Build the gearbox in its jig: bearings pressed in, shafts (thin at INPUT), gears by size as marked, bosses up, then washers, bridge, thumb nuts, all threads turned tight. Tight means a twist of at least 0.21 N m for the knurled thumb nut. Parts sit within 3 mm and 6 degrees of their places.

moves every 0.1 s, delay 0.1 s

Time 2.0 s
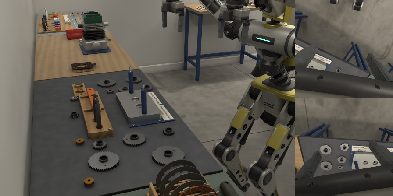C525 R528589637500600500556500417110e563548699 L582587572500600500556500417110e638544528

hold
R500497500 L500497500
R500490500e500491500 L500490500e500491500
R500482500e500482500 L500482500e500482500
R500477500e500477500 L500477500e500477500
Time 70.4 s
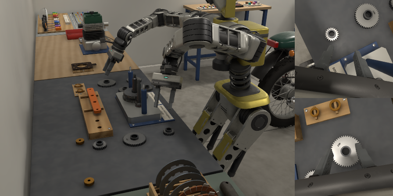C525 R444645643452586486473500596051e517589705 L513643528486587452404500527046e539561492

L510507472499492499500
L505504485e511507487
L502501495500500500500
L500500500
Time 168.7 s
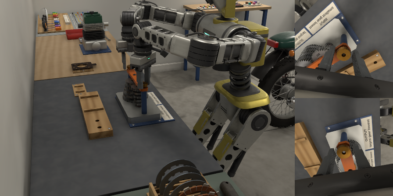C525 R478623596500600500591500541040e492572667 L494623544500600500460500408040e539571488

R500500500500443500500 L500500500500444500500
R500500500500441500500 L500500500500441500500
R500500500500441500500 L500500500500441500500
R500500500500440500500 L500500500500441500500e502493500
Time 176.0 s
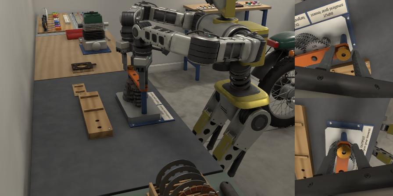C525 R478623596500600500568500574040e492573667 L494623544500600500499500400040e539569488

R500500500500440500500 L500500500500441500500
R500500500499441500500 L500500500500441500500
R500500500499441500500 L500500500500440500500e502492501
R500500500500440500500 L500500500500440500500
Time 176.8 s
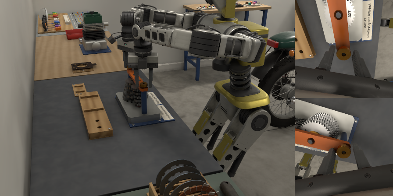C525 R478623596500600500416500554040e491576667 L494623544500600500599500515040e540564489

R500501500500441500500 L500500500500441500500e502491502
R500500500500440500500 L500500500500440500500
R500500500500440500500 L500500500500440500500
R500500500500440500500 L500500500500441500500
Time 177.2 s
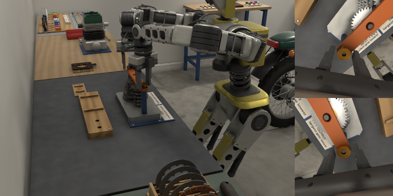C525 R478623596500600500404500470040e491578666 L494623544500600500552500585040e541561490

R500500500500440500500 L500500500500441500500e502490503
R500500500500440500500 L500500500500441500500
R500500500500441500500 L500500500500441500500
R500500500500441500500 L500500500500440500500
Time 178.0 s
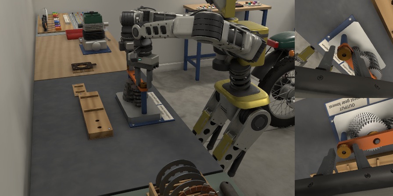C525 R478623596500600500545500411040e491580666 L494623544500600500408500538040e542553493

R500500500500452500500 L500500501500453500500
R500500500500465500500 L500500500500465500500
R500500500500481500500 L500500500500481500500
R500500500500493500460 L500500500500493500460
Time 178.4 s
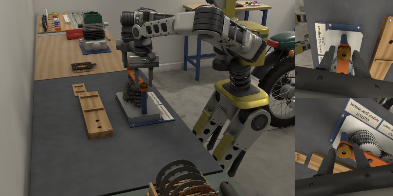C525 R478623596500600500589500454040e491581666 L494623544500600500403500477040e543551494

hold
hold
hold
R500500500500503500500 L500500500500503500500
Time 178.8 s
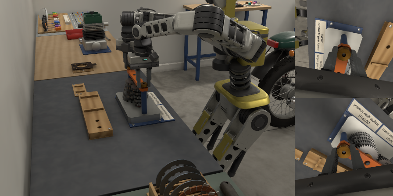C525 R478623596500600500590500456027e491581666 L494623544500600500403500475028e543550494

R500500500500515500500 L500500500500515500500e501500500
R500500500500530500500 L500500500500530500500
R500500500500545500500e500497500 L501500500500544500500
R500500500500554500500 L501500500500554500500
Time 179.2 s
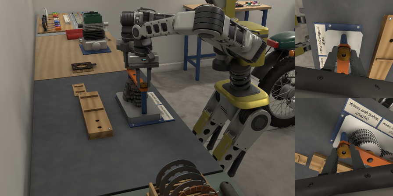C525 R478623596500600500573500432027e491581666 L494623544500600500400500504028e543552494

R500500500500559500500 L501500500500559500500
R500500500500560500500 L501500500500560500500
R500500500500561500500e501494502 L501500500500560500500
R500500501500561500500 L501500500500560500500
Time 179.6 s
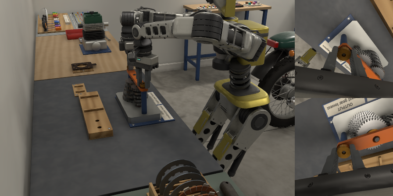C525 R478623596500600500497500400027e491579666 L494623544500600500437500578028e542557491

R500500501500560500500 L501500500500560500500
R500500501500560500500 L501500500500560500500e499506498
R500500500500560500500 L501500499500560500500
R500500500500560500500 L501500499500560500500
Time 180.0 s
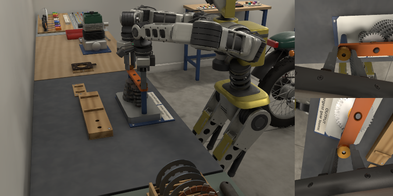C525 R478623596500600500421500439027e491578666 L494623544500600500520500598028e541560490

R500500500500561500500 L501500499500560500500
R500500501500561500500 L501500499500560500500
R500500501500560500500 L501500499500560500500e500505498
R500500501500560500500e501494502 L501500499500560500500
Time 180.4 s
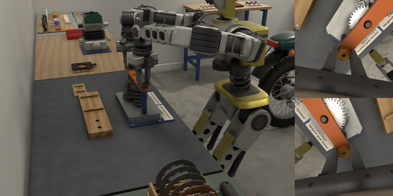C525 R478623596500600500402500522027e491577667 L494623544500600500588500548028e540564489

R500500501500561500500 L501500499500560500500
R500500500500561500500 L501500499500560500500
R500500500500560500500 L501500499500560500500
R500500500500560500500 L500500499500560500500
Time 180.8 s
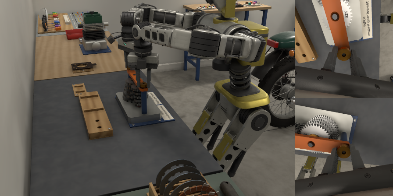C525 R478623596500600500455500589027e491575667 L494623544500600500593500463028e540567489

R500500500500560500500 L500500499500560500500
R500500500500560500500e501494502 L500500499500560500500e501502499
R500500500500560500500 L500500499500560500500
R500500500500559500500 L500500499500558500500
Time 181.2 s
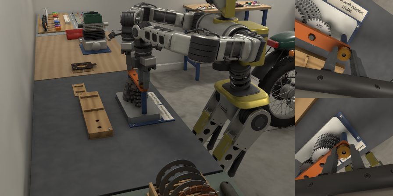C525 R478623596500600500540500592027e492573667 L494623544500600500531500405028e540569489

R500500500500549500500 L500500499500548500500
R500500500500535500500 L500500499500535500500
R500500500500519500500 L500500500500519500500
R500500500500508500500 L500500500500507500500
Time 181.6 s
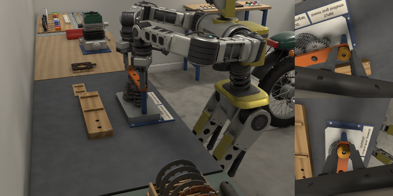C525 R478623596500600500585500552027e492573667 L494623544500600500471500404027e539571488

hold
hold
L500500499500505500500
L500500499500510500500
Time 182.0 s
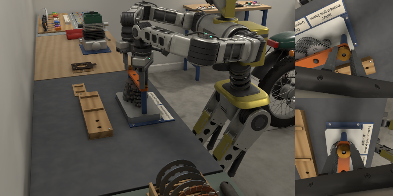C525 R478623596500600500586500550027e492573667 L494623544500600500468500405027e539571488

L500500499500512500500
L500500500500511500500
L500500500500507500500
hold
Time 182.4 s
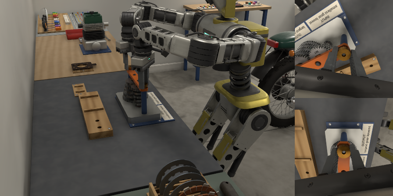C525 R478623596500600500587500550027e492573667 L494623544500600500456500410027e539572488

hold
R500500500500502500525 L500500500500502500525
hold
hold
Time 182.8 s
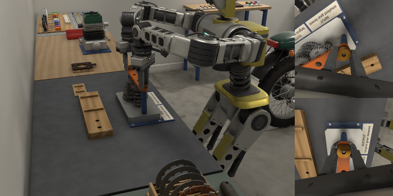C525 R478623596500600500587500549052e492573667 L494623544500600500454500411048e539572488

R500500500
R500494500 L500494500
R500483500 L501483500
R499475504 L502474496
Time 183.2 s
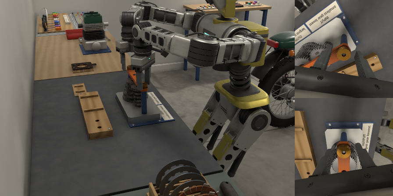C525 R478621596500600500588500548052e492571667 L494622544500600500454500411052e539570488

R499472511 L505471490
R497475521 L509476480e516488489
R495483532 L513483471
R495490535 L515490468
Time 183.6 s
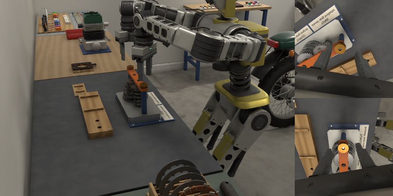C525 R477611603500600500587500548052e495568673 L496611538500600500454500411052e546566484

R496494531 L513494472
R497496520 L509496482
R498498509 L504498492
hold
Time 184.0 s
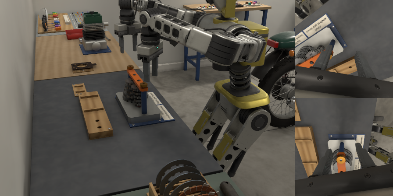C525 R476608614500600500587500548052e498568681 L501608528500600501454500411052e552567479

hold
hold
hold
hold
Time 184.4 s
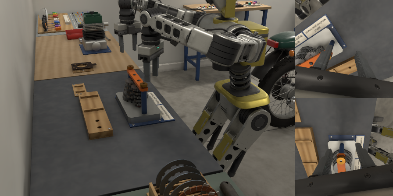C525 R476608614500600500587500549052e498568681 L501608528500600500453500411052e552567479

hold
hold
hold
hold
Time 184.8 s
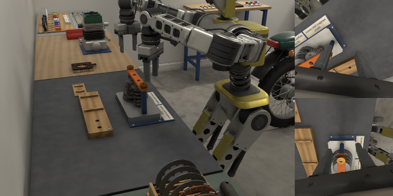C525 R476608614500600500587500548052e498568681 L501608528500600500454500411052e552567479

hold
hold
hold
hold
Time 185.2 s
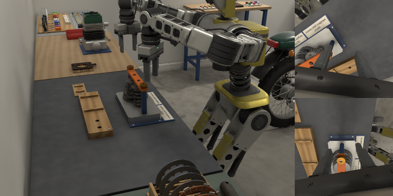C525 R476608614500600500587500548052e498568681 L501608528500600500454500411052e552567479

done
